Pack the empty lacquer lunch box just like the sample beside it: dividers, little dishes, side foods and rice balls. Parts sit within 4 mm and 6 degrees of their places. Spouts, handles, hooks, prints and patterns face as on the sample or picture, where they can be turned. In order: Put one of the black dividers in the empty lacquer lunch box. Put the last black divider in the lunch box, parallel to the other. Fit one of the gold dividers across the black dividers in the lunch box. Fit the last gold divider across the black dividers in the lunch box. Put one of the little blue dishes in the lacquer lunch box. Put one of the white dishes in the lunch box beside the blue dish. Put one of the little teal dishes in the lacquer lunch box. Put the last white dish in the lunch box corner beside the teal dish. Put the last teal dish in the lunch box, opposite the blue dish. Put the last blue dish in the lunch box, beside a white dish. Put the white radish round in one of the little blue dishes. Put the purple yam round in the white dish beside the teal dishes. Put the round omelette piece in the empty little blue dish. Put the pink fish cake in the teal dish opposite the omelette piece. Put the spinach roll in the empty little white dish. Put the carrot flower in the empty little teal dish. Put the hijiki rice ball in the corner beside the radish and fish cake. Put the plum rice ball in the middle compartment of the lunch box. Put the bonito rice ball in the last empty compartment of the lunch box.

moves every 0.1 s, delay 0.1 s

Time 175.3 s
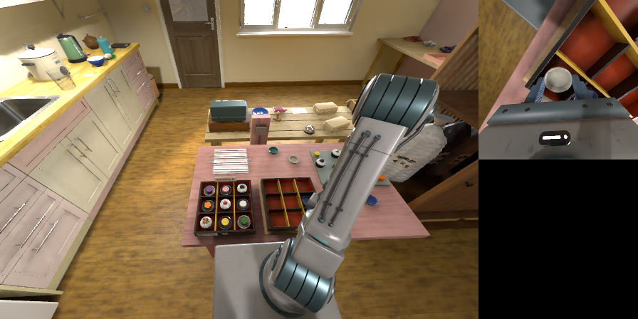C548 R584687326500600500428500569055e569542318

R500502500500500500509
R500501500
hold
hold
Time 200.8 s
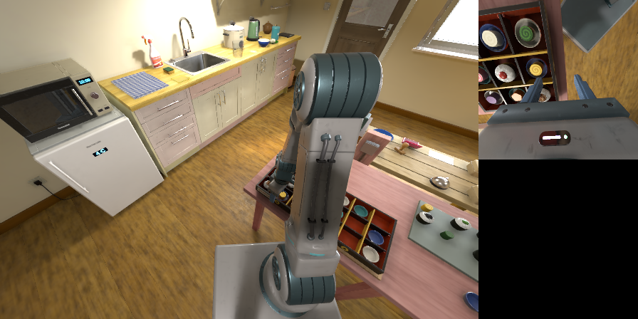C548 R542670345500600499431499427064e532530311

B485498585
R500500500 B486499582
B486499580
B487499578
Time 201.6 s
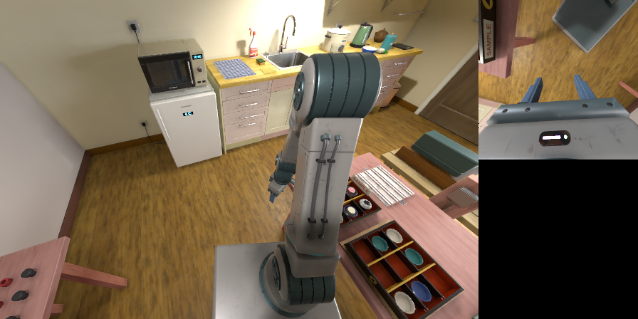C548 R542670345500600499431499427064e533531311

B491499555
R501500500 B492499549
B493499543
B494499537
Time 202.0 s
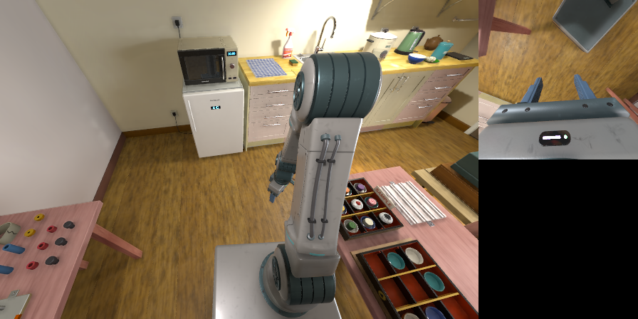C548 R542670345500600499431499427064e533531311

B495499530
B496499523
B497499517
R501500500 B499499510
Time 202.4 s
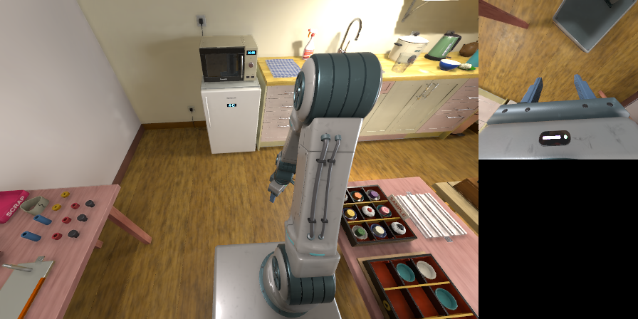C548 R542670345500600499431499427064e534531311

B498499504
B493499500
B484499499
B474499498
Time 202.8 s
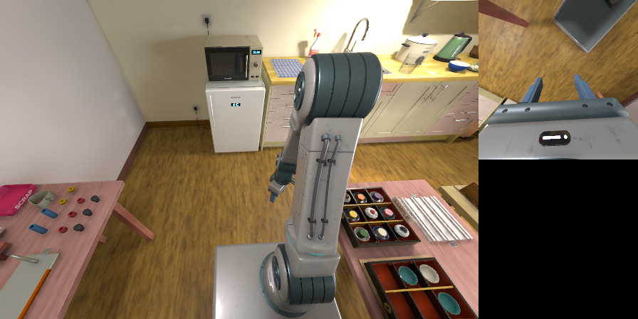C548 R542670345500600499431499427064e534531310

B464499496
B455500494
B448500493
B441500494
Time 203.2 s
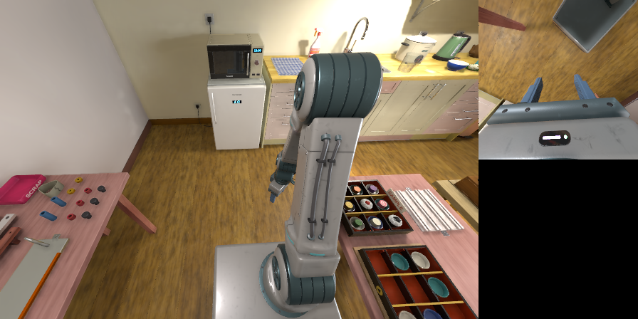C548 R542670345500600499431499427064e535531308

B436501495
B433501495
B431501496
B430501498
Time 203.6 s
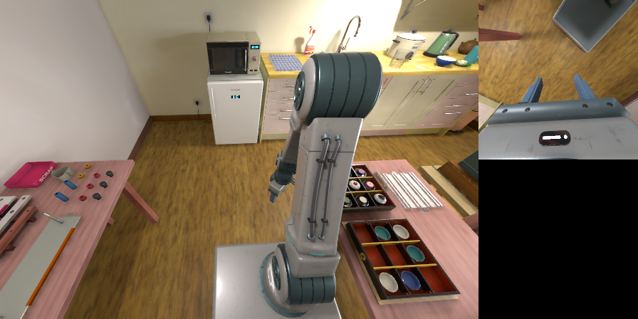C548 R542670345500600499431499427064e535531308

B430501498
B432501498
B435501499
B440501500
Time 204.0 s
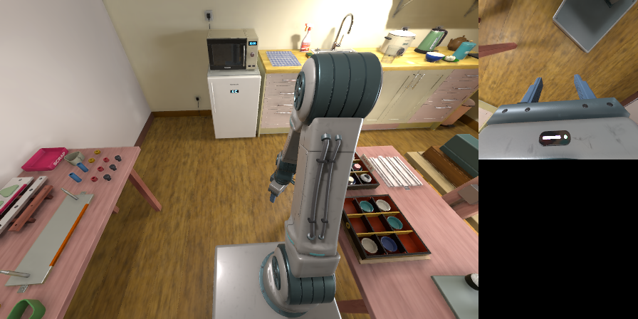C548 R542670345500600499431499427064e535531308

B446501501
B453501501
B461501501
B470501502
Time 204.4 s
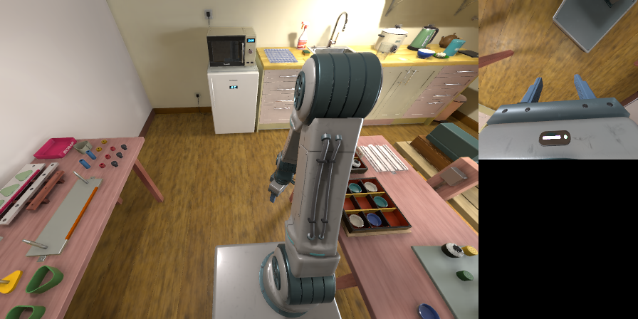C548 R542670345500600499431500427064e535531310

B480501502
B490501502
B498501500
B502501494
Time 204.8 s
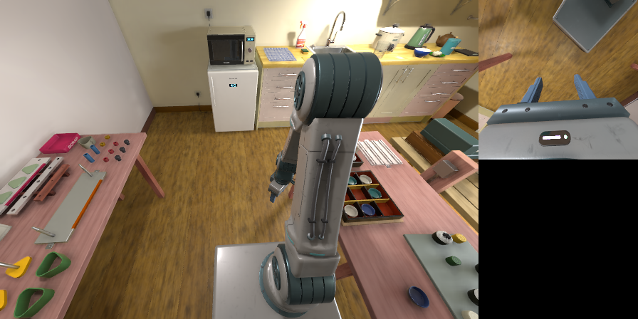C548 R542670345500600499431500427064e534531312

B503501485
B503501475
B503500466
R501500500 B504500459
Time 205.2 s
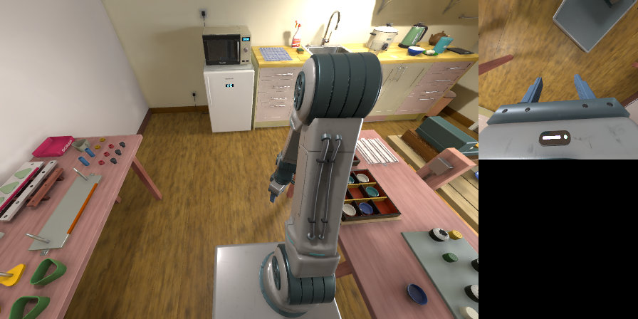C548 R542670345500600499431499427064e535531312

B506500453
B507500448
B507500442
B508500435
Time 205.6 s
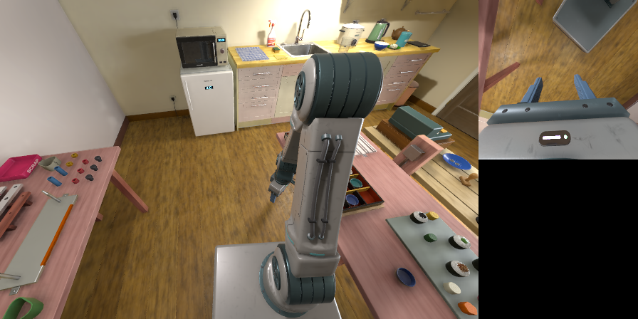C548 R543670345500600499431499427064e536531312

B509500430
B510500425
R501500500 B510500421
B510500417
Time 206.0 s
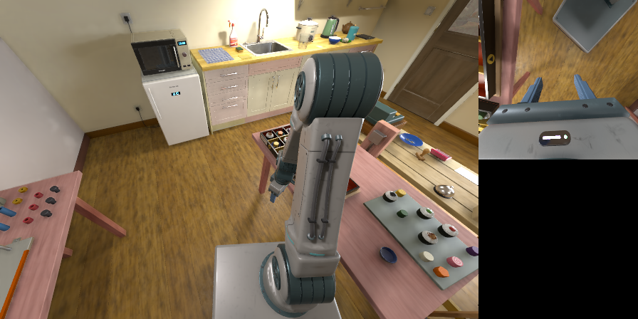C548 R543670345500600499431499427064e536531312

B511500414
B511500412
B511499411
B511499410
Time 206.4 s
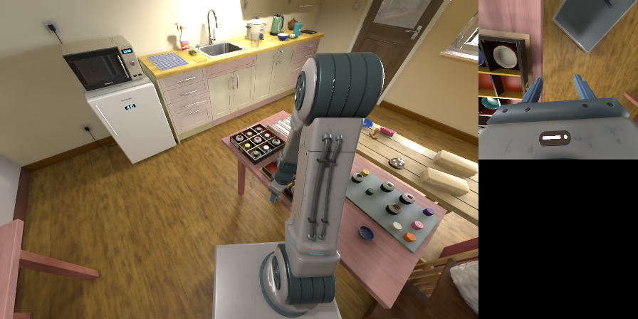C548 R543670345500600499431499427064e537531312

B512499411
B512499412
B511499414
B510499417
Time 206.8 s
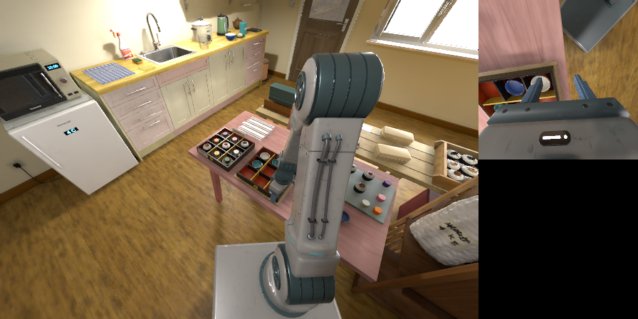C548 R543670345500600499431499427064e537531312

B510500421
B510500425
B509500428
B509500433
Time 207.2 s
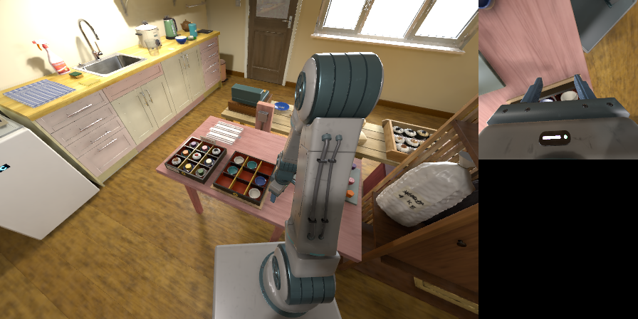C548 R543670345500600499431499427064e536531312

B508500440
B507500447
R499500500 B506500453
B505500460
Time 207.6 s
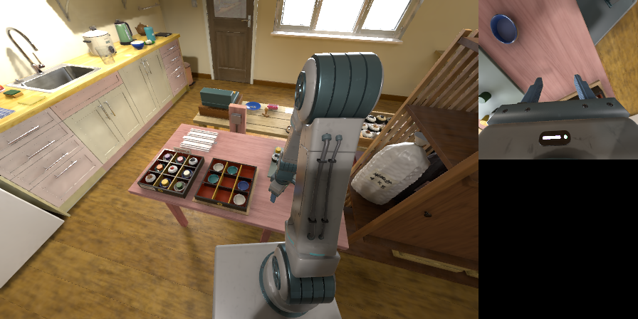C548 R543670345500600499431499427064e536531312

B504500468
B503500477
B503500485
R499500500 B502500493
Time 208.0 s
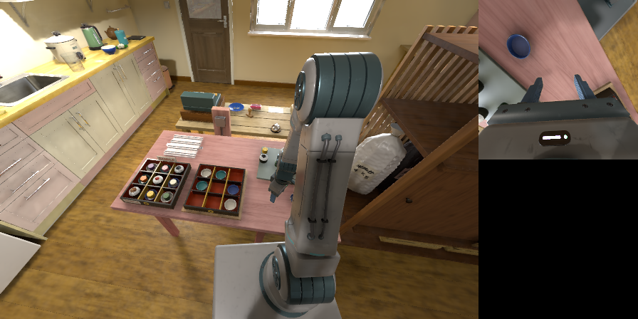C548 R542670345500600499431499427064e535531312

hold
hold
R502501500 B500500500
R513507502
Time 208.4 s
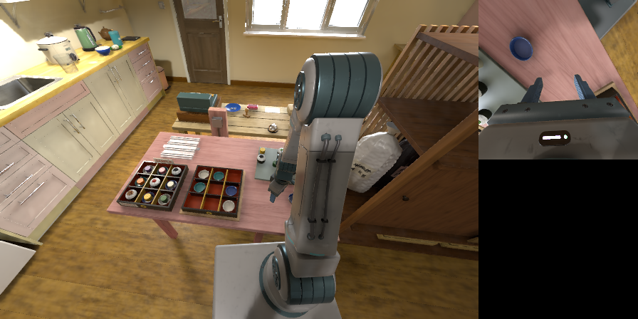C548 R542670345500600499431499427064e535531312

R528515505500500500503
R544524508
R552529509
R545526507
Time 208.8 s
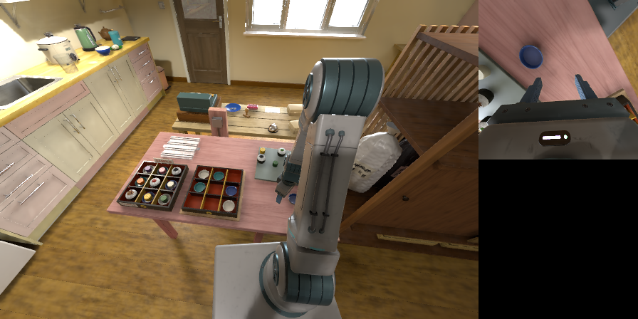C548 R556678347500600499431499427067e547538321

R532519505
R516510502
R505503501
hold
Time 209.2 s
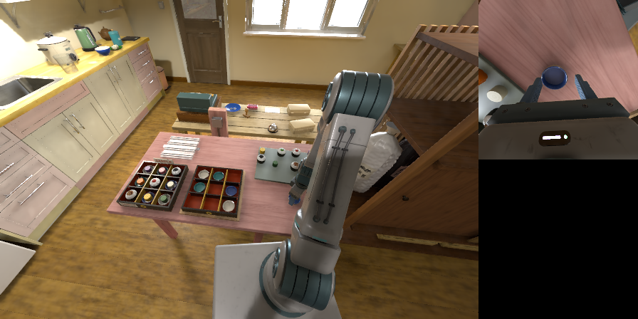C548 R567685349500600499431499427067e555542325

R500500500
hold
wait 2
R501504503
R502508506
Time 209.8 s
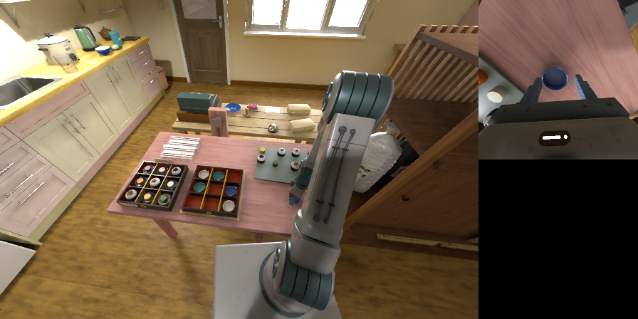C548 R568685349500600499431499427067e555543326

R502510505
R501509502
R500506500
R500502500
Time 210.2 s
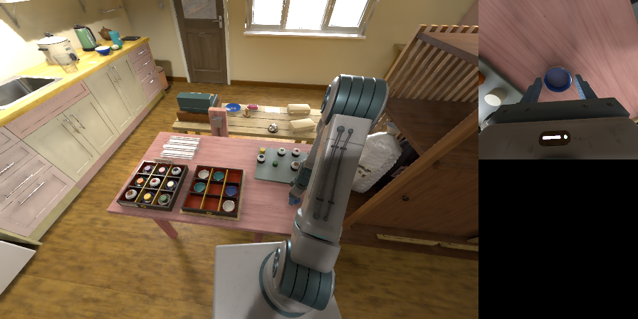C548 R568689351500600499431499427067e557546329

hold
R500499500500500500497
R500500500
R500500500500500500497
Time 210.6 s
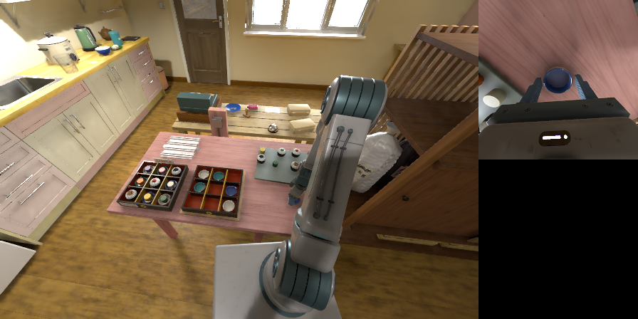C548 R568689351500600499431499427064e557546329

hold
R500500500500500500497
hold
R500500500500500500497
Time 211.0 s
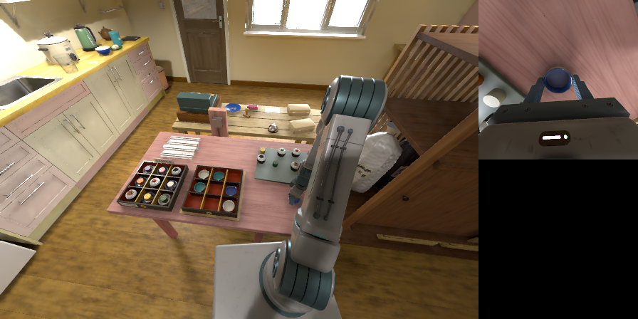C548 R568689351500600499431499427058e557546329

hold
hold
hold
R499486500
R495472500500499500500
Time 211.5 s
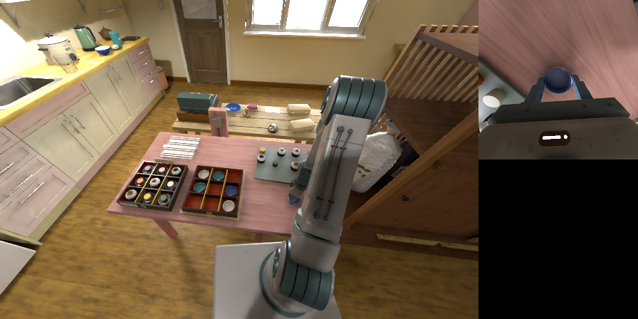C548 R568687351500600499431499427056e556544327

R480465499500495500500
R462468497500490500500
R446479497500481500500
R437491495500473500500
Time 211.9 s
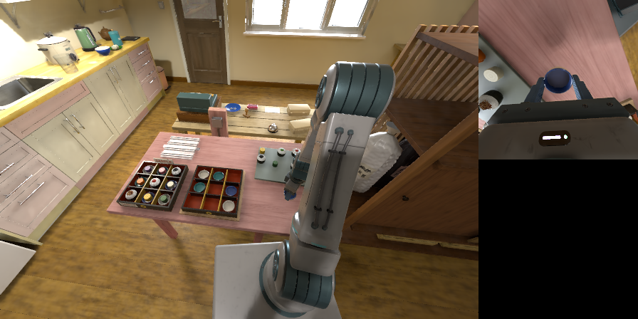C548 R554675350500600499443500418056e544535318

R433498495500469500500
R433499496500467501500
R432500495499466501500
R433500495500467500500e464502498
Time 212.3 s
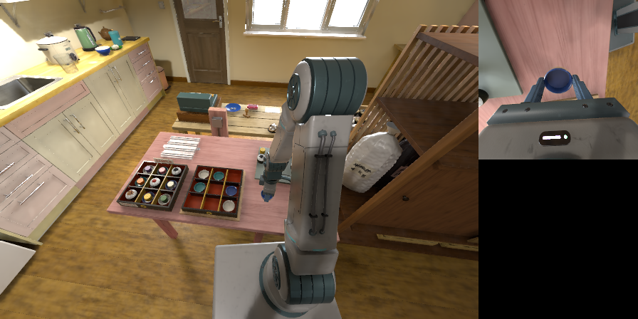C548 R525674349500600499488499401056e530534317

R432500495500467500500e464503498
R432500495500467501500e468504498
R433500495500467501500
R433500495500469501500
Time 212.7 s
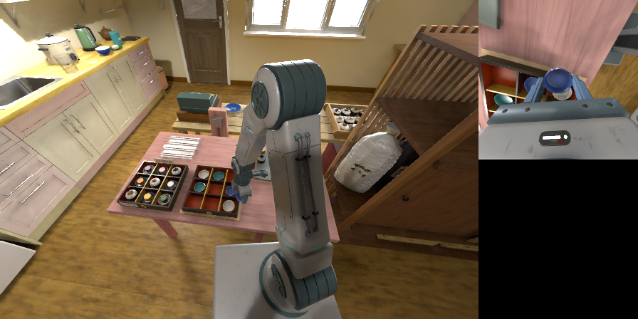C548 R496674347501600499536499407056e515535315

R434500496500476501500
R439501496500484501500
R452505496500492500500
R467507497
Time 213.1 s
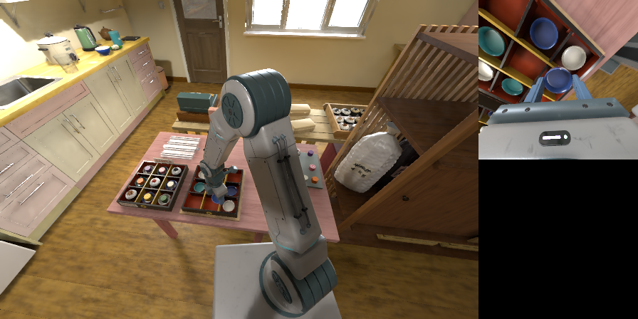C548 R471675345501600499559499419056e503540316

R484505499500500501500
R495501500
hold
hold
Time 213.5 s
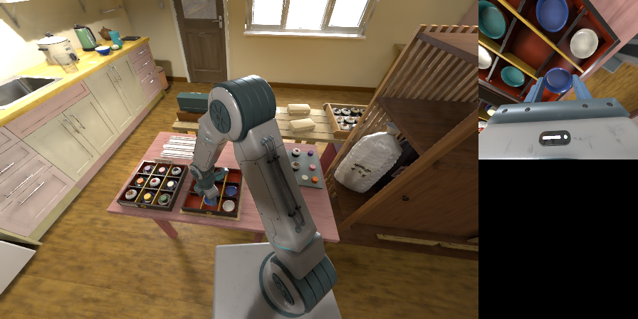C548 R467676345500600499559499420056e500541317

hold
R501500500
hold
hold
R501508500500499500500
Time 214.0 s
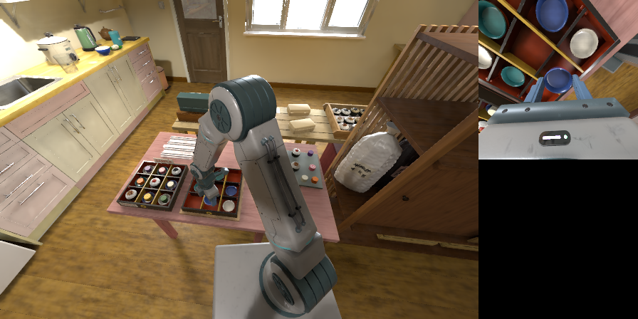C548 R467676345500600499559500419056e501541317

R502517499
R502522499
R501521500
R501516500
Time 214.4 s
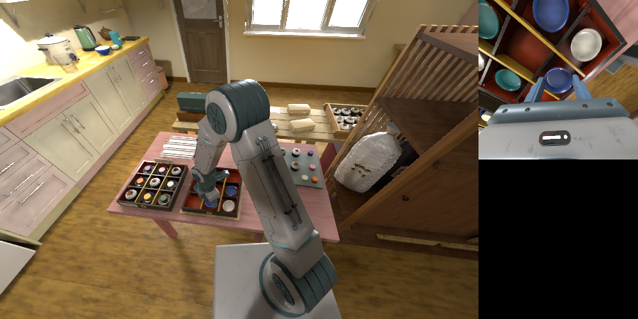C548 R468683345500600499560499420056e497546321

R500511500
R500505500
R500502500500499500508
hold
